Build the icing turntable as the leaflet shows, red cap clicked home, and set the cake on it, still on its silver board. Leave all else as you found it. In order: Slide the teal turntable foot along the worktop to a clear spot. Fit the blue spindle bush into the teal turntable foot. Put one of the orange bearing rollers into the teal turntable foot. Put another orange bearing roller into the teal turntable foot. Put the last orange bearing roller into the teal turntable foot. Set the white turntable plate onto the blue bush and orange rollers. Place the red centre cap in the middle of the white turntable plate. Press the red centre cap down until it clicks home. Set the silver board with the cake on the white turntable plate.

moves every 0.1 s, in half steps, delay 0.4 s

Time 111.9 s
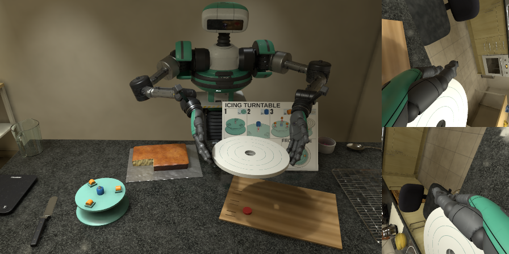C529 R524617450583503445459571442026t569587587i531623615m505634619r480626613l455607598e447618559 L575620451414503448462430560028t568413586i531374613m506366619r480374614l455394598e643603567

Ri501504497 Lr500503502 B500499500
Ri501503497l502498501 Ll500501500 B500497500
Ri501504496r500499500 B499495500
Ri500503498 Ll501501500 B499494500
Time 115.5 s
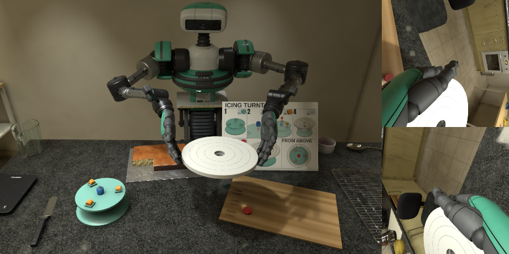C529 R498617451583503445459571442026t569587587i531623616m505634619r480626613l455606598e422618559 L550620451414503448462430560027t568413586i531375614m506366619r479374614l455393598e618603567

Rl502497502 B499495500
Rr500499501 Lr502503501
Ll500499500
Ri501502498l501497501 B500499500
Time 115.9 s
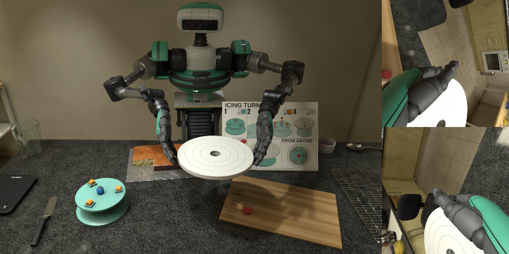C529 R495617450583503445459571442026t569587587i531623616m505634619r480627612l455608598e418618559 L547621451414503448461430560027t568413586i531375614m506366619r479374614l455394598e615603567

Ri501503497 B500497500
Ri501503497 B500496500
Lr501502502 B500494500
Ri500503497 L496496502500500500500 B500493500
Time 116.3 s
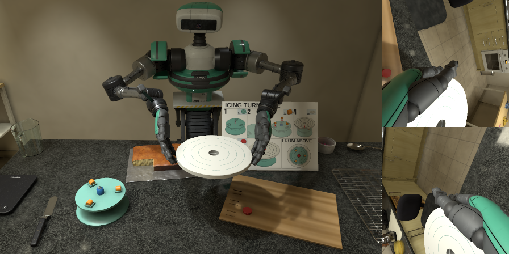C529 R495617451583503445459570442026t569587587i531623615m505634619r480626613l455607599e418618559 L546620451414503448462430560027t568413586i531375614m506366619r480374613l455393598e614603567

Ri500504497 B500491500
Ll500501501 B499491500
B499490500
Ri501503497 B499489500
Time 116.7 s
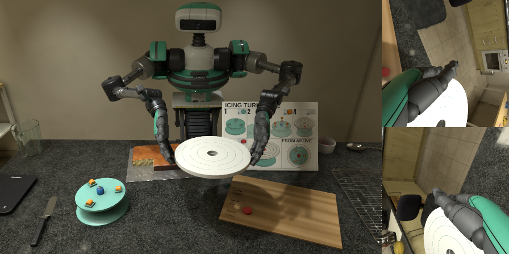C529 R493617451583503445459571442026t569587587i531623616m505634619r480626613l455606598e416618559 L544620451414503448462430560027t568413586i531375614m506366619r480373613l455393598e612603567

Ri501504497 L499496504r501503502 B500489500
Ri501503497 B500489500
Ri500504497l501499501 B500490500
Ri500503497 B499490500
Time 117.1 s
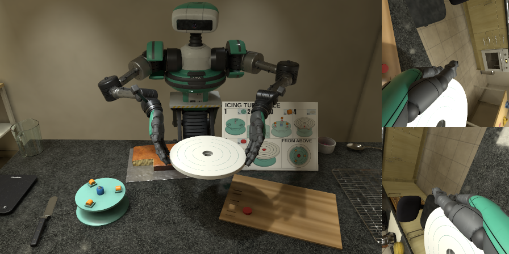C529 R488617451583503445459571442026t569587587i531623616m505634619r480626613l455606598e411618559 L539620451414503448462430560027t568413586i531375614m506366619r480373613l455393598e607603567

Ri500504497 Ll501500501 B499491500
Ri501503497l501498502 B499492500
Ri501504497 B500493500
Ri501503497 B500495500
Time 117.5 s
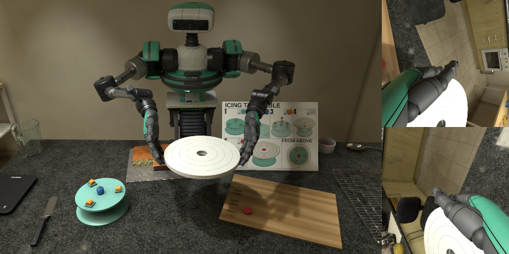C529 R484617450583503445459571442026t569587587i531623615m505634619r480627613l455607598e407618559 L535620451414503448462430560027t568413586i531375614m506366619r480374613l455393598e603603567

Ri500504497 Ll500502500 B500496500
Ri500502498r500499501
Ri500504497 Lr500503502l500501499
Ri500503497l501497502 B500499500
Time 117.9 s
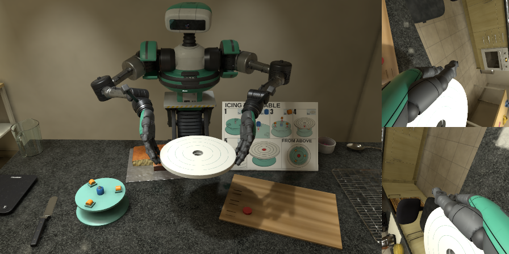C529 R481617451583503445459571442026t569587587i531623615m505634619r480627613l455607598e404618559 L532620451414503448462430560027t568413586i531375614m506366619r480374614l455393599e600603567

Ri501504497 B500497500
Lr501503502 B500495500
Ri501503497 B499493500
Ri500503497l501498501 Ll500500501 B499491500
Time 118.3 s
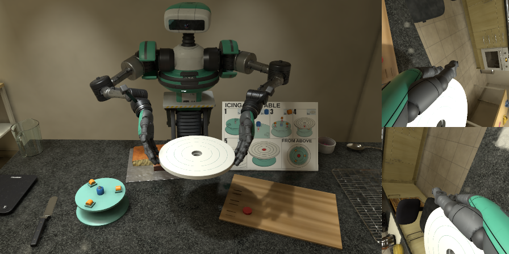C529 R481617451583503445459571442026t569587587i531623615m505634619r479627613l455607598e404618559 L532620451414503448462430560027t568413586i531375614m506366619r479373613l455394598e600603567

Ri500502498 B499490500
Ri500504497 Ll500500501 B500490500
Ri500503497r501499500 B500490500
Ri501504496 B500490500
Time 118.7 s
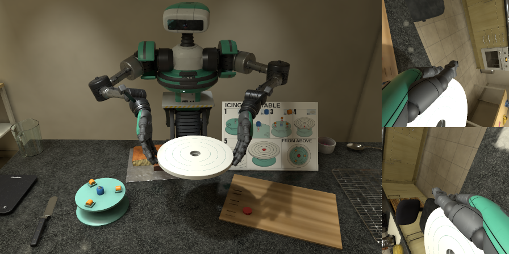C529 R479617451583503445459571442026t569587587i531623615m505634619r479626614l455606599e401618559 L530621451415503448462430560027t568413586i531375614m506366619r479373613l455393598e597603567

Lr502504502 B499489500
Ri501503497 B499489500
Ri500504497 B499489500
Ri500503497 B500491500
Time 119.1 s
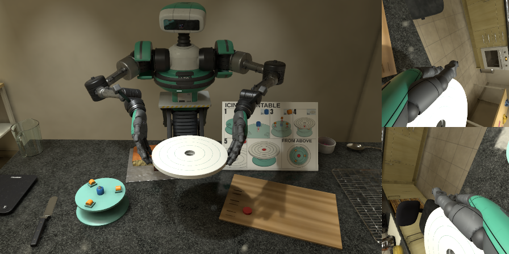C529 R474617451583503445459571442026t569587587i531623616m505634619r480626613l455607598e397618559 L525620451414503448462430560027t568413586i531375614m506366619r479373613l455393598e593603567

Ri500504497r499500500 B500492500
Ri501503497l500498501 Ll501501500 B500493500
Ri501504497 Lr500502502 B499494500
Ri501503497 B499496500
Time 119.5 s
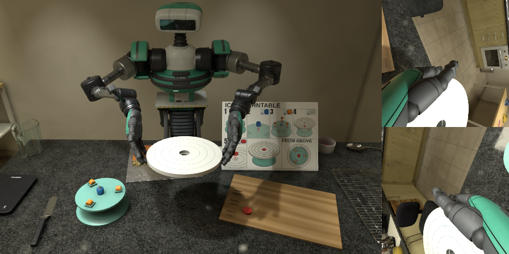C529 R469617451583503445459571442026t569587587i531623616m505634619r480626613l455607598e393618559 L520620452414503448461430560027t568413586i531375614m506366619r480375614l455393598e589603567

Ri500504497l501498501 B500497500
Ri500502498 Lr501503502
Ri500504497r501500501 Ll500501501 B500499500
Ri500503497 B500498500
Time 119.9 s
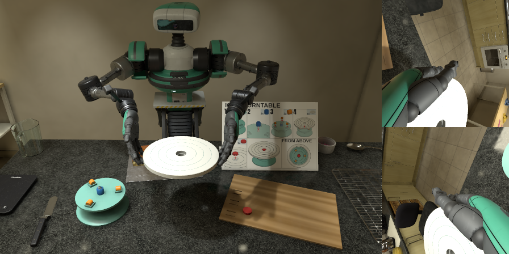C529 R468617451583503445459571442026t569587587i531623615m505634619r479626613l454606598e390618559 L519621451414503448462430560027t568413586i531375614m506366619r480373613l456394598e586603567

Ri501503497 B500496500
Rl502498502 B500494500
Ri501504497 B499492500
Ri500503497r500498501 Lr501504502 B499491500
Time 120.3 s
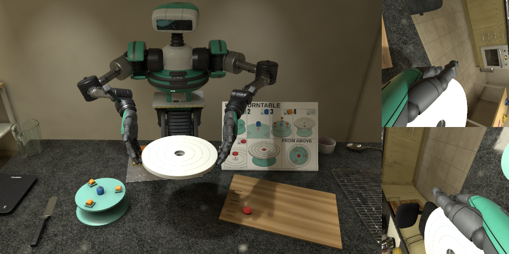C529 R467617451583503445459571442026t569587587i531623616m505634619r479627613l455606598e390618559 L518621451414503448462430560027t568413586i531375614m506366619r479373613l455394598e586603567

Ri500504496 Ll499500500 B499490500
Ri500503497 B500490500
Ri500503497r500499500 Lr501503501 B500489500
Li501497497 B499489500
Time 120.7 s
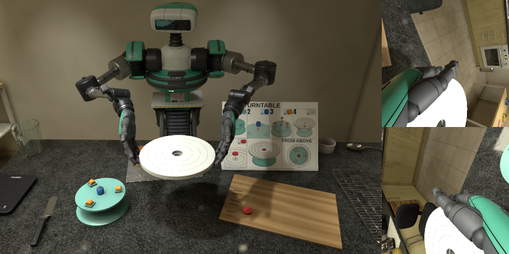C529 R464617451583503445459571442026t569587587i531623616m505634619r480627613l455607598e387618559 L515620451414503448462430560027t568413586i531375614m506366619r480374614l455394599e583603567

Ri501503497 Lr501502501l501500500 B499489500
Ri501504496l501498501 B499490500
Li500497497 B500491500
Ri500503497r500501500 B500491500
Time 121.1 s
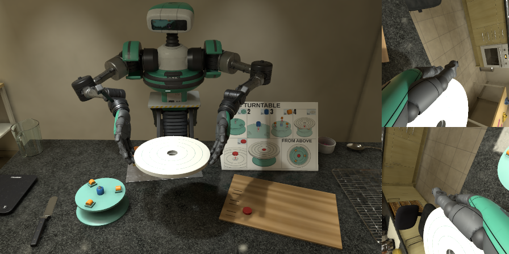C529 R459617451583503445459571442025t569587587i531622616m505634619r480626614l455607598e382618559 L510621451414503448462430560027t568413586i531375614m506366619r480375613l454393598e578603567

Lr501502502 B500492500
Ri501504497 B499493500
B499495500
Ri501503497r500499500 B500496500
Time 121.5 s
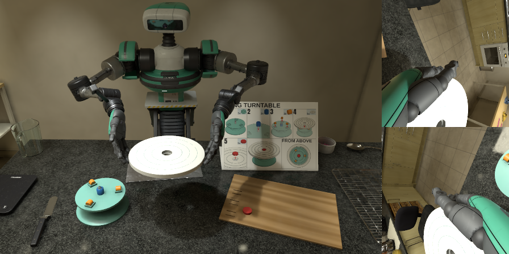C529 R456617451583503445459571442026t569587587i531623616m505634619r480626613l455606598e378618559 L507620452414503448462430560027t568413586i531375614m506366619r480374613l455393598e575603567

Rl500499501 Ll501501501
Ri500503497
Ri500503497 B500499500
Ri500504496l501498502 B500497500
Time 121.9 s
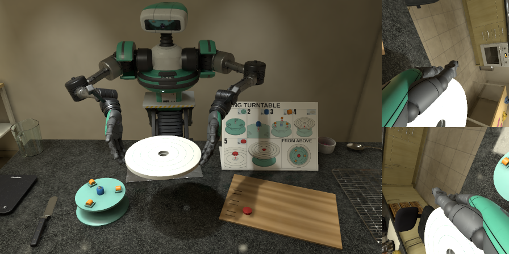C529 R453617451583503445459571442026t569587587i531623615m505634619r480627613l455607598e376618559 L504620452414503448462430560027t568413586i531375614m506366619r479373613l455393598e572603567

Rr500499501l501497502 Lr501503502 B499495500
Ri500503497 B499493500
B499491500
Ri501504497 Ll500501500 B500490500
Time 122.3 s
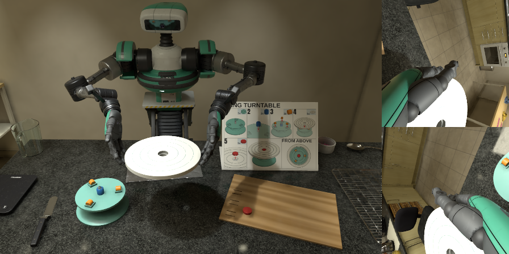C529 R453617451583503445459571442025t569587587i531622616m505634619r479627613l455608598e375618559 L504621451414503448462429560027t568413586i531375614m506366619r480373613l456393598e572603567

Rl501498501 B500490500
Ri501503497 B500490500
Rr501499501 Lr502504502 B499490500
Ri500503497l502498501 Ll499500500 B499489500
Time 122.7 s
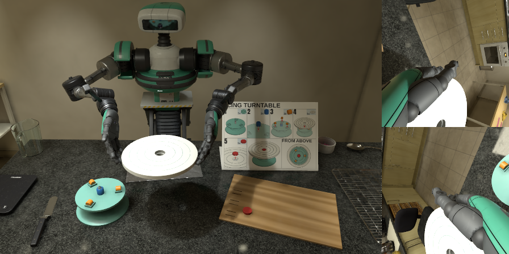C529 R449617451583503445459571442025t569587587i531622616m505634619r479627613l455606598e372618559 L501620452414503448462430560027t568413586i531375614m506366619r480373613l456394598e568603568

Ri500503497r501498501 B499489500
Ri500504496 Lr501503502l500499500 B500490500
Rr499500500 B500491500
Ri501503497 B500491500
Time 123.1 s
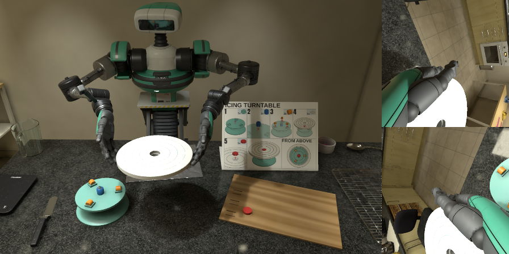C529 R445617451583503445459571442025t569587587i531622616m505634619r480627614l455606598e368618559 L496620451414503448462430560027t568413586i531375614m506366619r480374614l455394598e564603567

Rl501499502 Lr501502502 B499492500
Ri501504497 Ll500501501 B499494500
Rl501498502 Lr500503502 B500496500
hold
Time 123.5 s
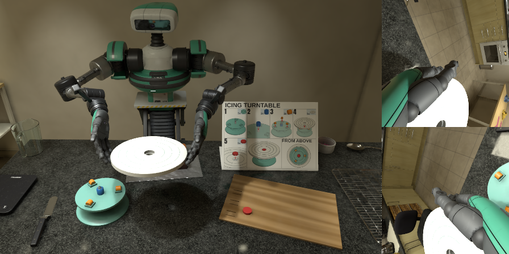C529 R441617451583503445459571442026t569587587i531623616m505634619r479626614l456606598e364618559 L492621451414503448462429560027t568413586i531375614m506366619r480374614l455393598e560603567

Rr501500500l500498501
Ri500502498l500498501 B500499500
Ri500503497 B500497500
Ri500502498 Ll501501500 B499495500
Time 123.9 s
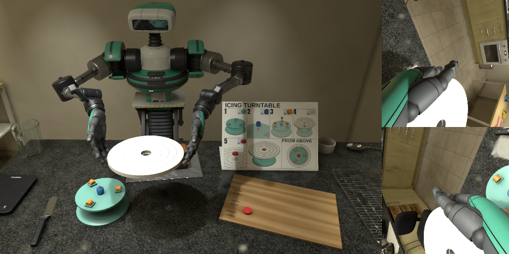C529 R439617451583503445459571442026t569587587i531624615m505634619r479626614l456607598e362618559 L490620452415503448461430560027t568413586i531375614m506366619r480374614l455393598e558603567

Ri501504497r500499500l501497501 Lr501503501 B499494500
Ri500503497 B499492500
Ri500503497 B500491500
Ri500504497 B500489500
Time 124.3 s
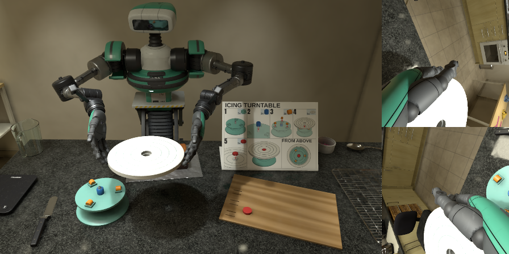C529 R439617451583503445459570442026t569587587i531623616m505634619r480627613l455607598e361618559 L490621451414503448462430560027t568413586i531375614m506366619r479374614l455393598e557603567

Ri501503497l501498502 Lr501502502 B500488500
Ri501504496 B499486500
Ri501503497l501498502 B499485500
Ri500504497r500499501 B499484500
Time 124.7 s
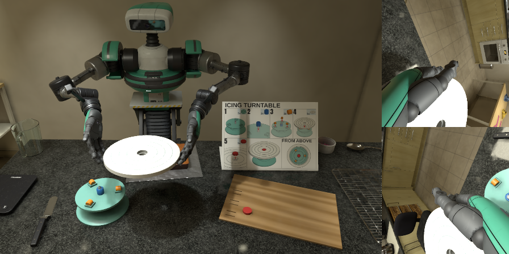C529 R435617451583503445459571442026t569587587i531623616m505634619r480626613l455606598e358618559 L486620452414503448462430560027t568413586i531375614m506366619r479374613l455394598e554603567

Ri500503497 B499484500
Ri500504497 B499483500
Ri501503497 Lr502503502 B499482500
Ri501504497 B499482500
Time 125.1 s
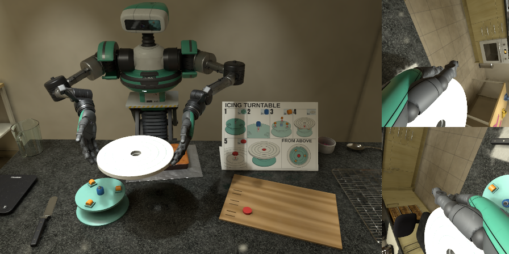C529 R429617451583503445459571442026t569587587i531623615m505634619r480627613l455606598e352618559 L480620452414503448462430560027t568413586i531375614m506366619r479373613l455394598e548603567

Ri501503497 B499482500
Ri500504497l501499501 B499482500
Ri500502498 Lr501504502 B499481500
Ri500504497l502498501 B499482500
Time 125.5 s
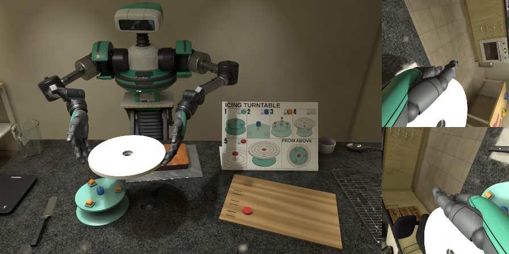C529 R422617451583503445459571442026t569587587i531623615m505634619r480626613l455606599e345618559 L473620452414503448462430560027t568413586i531375614m506366619r480373613l455394598e541603568

Ri501503497 Ll499500500 B499482500
Ri501503497 B499483500
Ri501504497 B499484500
Ri500503497r500501500 B499485500
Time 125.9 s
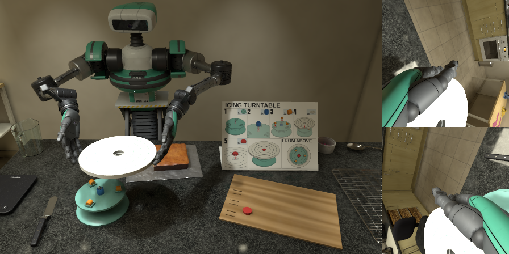C529 R414617451583503445459571442026t569587587i531623616m505634619r480626613l455607598e337618559 L465620452414503448462430560027t568413586i531375614m506366619r480374613l455394598e533603568

Ri500503497r500501500 Lr500502502 B499486500
Ri500503497l501498501 Ll501500501 B499486500
Ri500503497r500499500 B500488500
Ri501503497l500498501 B500489500
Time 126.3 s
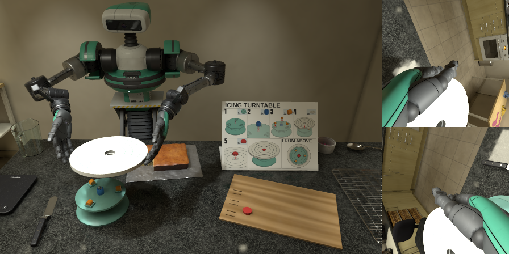C529 R408617451583503445459571442026t569587587i531623615m505634619r480626614l456607598e331618559 L459620452414503448462430560027t568413586i531375614m506366619r480374613l454393598e527603568

Ri501504496 B500491500
Lr502503502 B499493500
Ri500503497 B499495500
B499496500
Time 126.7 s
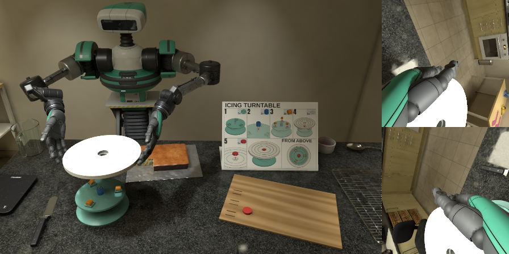C529 R402617451583503445459571442025t569587587i531622616m505634619r479627613l456606598e325618559 L453620452414503448462430560027t568413586i531375614m506366619r479373614l455393598e522603568

Ri500504497l501499502 Li501497497
Lr501503501l501501500
hold
Rr501499501 Li500497497l500502500
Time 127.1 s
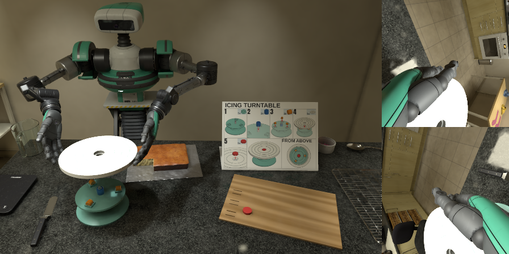C529 R400617451583503445459571442025t569587587i531622616m505634619r479627613l455606598e323618560 L451620452414503448462430560027t568413586i531375614m506366619r480374614l455393598e519603568

Ri501502498 Ll500501500
Ri501503497 Li500497497
Ri501503497
Rl501497501
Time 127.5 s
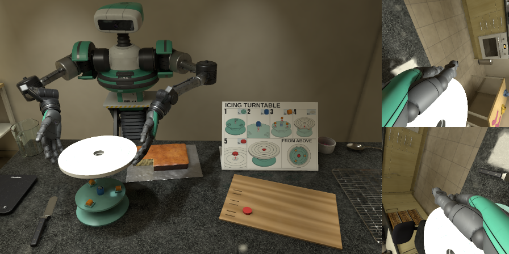C529 R400617451583503445459571442026t569587587i531623615m505634619r479627613l455607598e323618560 L451620452414503448462430560027t568413586i532375614m506366619r480374613l456394598e519603568

Ri500503497 Lr500502502
Ri500504497
hold
Rr500499500 L500498503
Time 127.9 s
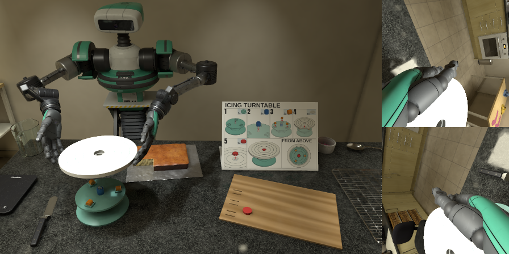C529 R400617451583503445459571442026t569587587i531623616m505634619r480626614l455607599e323618560 L451620452414503448462430560027t568413586i531375614m506366619r480374613l455394598e519603568

R499498502i501503497l501499501 Lr501504502
R498506503i501504497 L498504503l500500501
R495514504i501503497 L493514502
R489530504i500504497 L488530503
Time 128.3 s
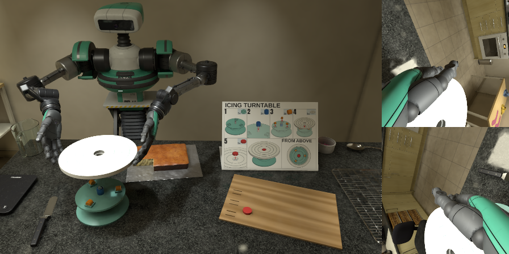C529 R400617451583503445459571442026t569587587i531623616m505634619r480626613l455606598e323618560 L451620452414503448462430560027t568413586i531375614m506366619r479373613l455394598e519603568

R484544505503500500500i500503497 L484542505503500500500
R482556507i500504497 L480554507
R480558507503500500500i501503497 L480558507503500500500r501502502
R482556507i501504497 L481556506
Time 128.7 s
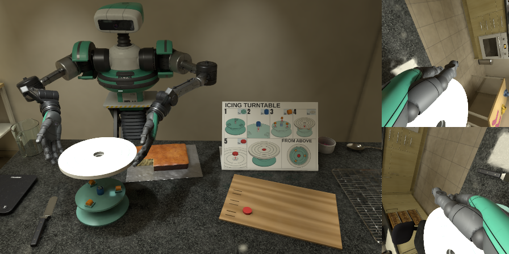C529 R399620451583503445459570442026t569587587i531623616m505634619r480626613l455607598e322620561 L450624452414503448462430560027t568413586i531375614m506366619r479375614l455393598e519605568

R488552506501500498500i501503497r500500501e492512511 L486552505r502502502e492514494
R494548505i500504497 L493546502r502502501
R498542503i500502498 L496542502l501500500
R500532503i500504497l501498501 L499532502
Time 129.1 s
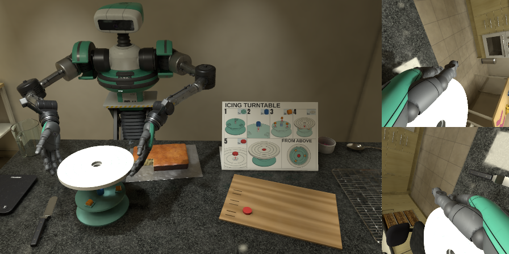C529 R395632452583504445459572443026t569587587i531623615m505634619r480626613l455607598e320624564 L446635453414504449462428558027t568413586i531375614m506366619r479374614l455393599e517609567

R500520503i500503497 L500520500
R499508502i501503497r500498500 L502508501l500501500
Ri501504497
Ri501503497
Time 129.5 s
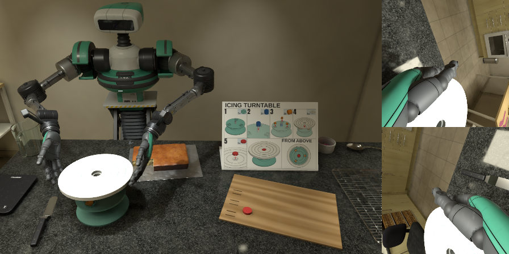C529 R394641453583503445460572443026t569587587i531623616m505634619r480627613l455607598e319627565 L445644454414504449462428558027t568413586i531375614m506366619r480373613l456393598e516612566

Ri500503497 Lr501502501
Ri500503497 L499496502501500498500
Ri500503497l501499501 Lr500502501
Ri500503497r500500501
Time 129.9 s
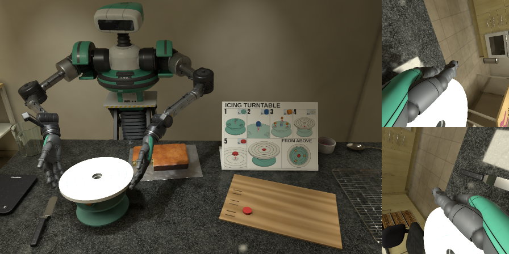C529 R394643453583503445460572443026t569587587i531623615m505634619r480626613l455606598e319627565 L445646453414504449462428558027t568413586i531375614m506366619r480374613l455393598e516613566

Ri501504496
R502498501502500501500 L500500503
R502500501i501503497 L502502501r501502502
R502502501503500500500 L500504500502500501500
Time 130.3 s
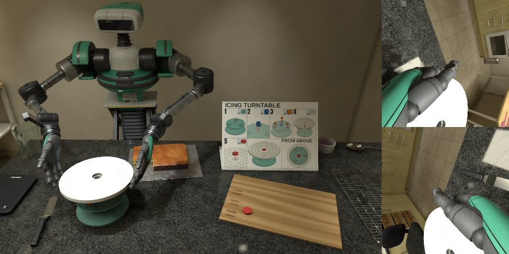C529 R394643453583503445460572443025t569587587i531622616m505634619r480627613l455607598e319627565 L445646453414505449461428558027t568413586i531375614m506366619r479374613l455394598e516612566

R500508500504500501500i500504497 L500506500504500501500
R500510500 L499510502
R502512501 L500512500503500500500
R502514501503500500500 L500514500r502502501l499500500
